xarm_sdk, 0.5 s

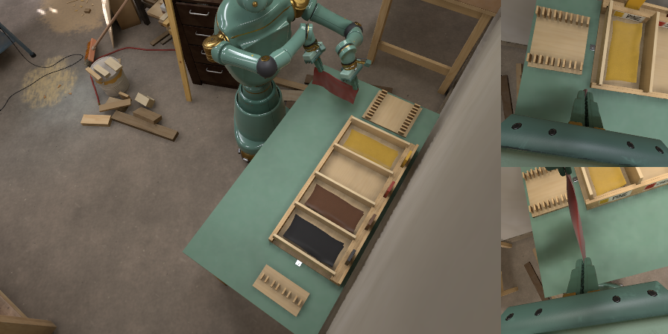R 379 167 1009, 46 15 -87, 31 -95 0, 2. L 568 230 1008, 39 13 -91, 32 -95 0, 2. Base. Camera 1301 -695 2396, -43 18 -89, 54 83 -9
right.set_servo_cartesian([379.1, 167.2, 1009.4, 179.9, -29.1, 18.3])
right.set_gripper_position(16)
left.set_servo_cartesian([567.6, 230.3, 1007.9, 179.8, -24.3, 18.6])
left.set_gripper_position(18)
base.move(0.0, 0.0, 0.0)

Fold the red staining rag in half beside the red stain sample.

right.set_servo_cartesian([379.6, 167.3, 1009.2, 179.9, -29.1, 18.3])
right.set_gripper_position(3)
left.set_servo_cartesian([568.0, 230.4, 1007.5, 179.7, -24.3, 18.6])
left.set_gripper_position(12)
base.move(38.3, -29.5, -0.1)
